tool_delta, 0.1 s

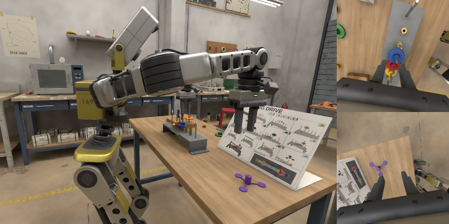R 241 161 513, 0 100 0, -91 0 -41, 43. L 109 217 1022, 1 100 -1, -90 1 -44, 33. Base. Camera 407, 1 22 98, 100 -2 0

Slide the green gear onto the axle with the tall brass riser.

R500499500 L505452494503508490503
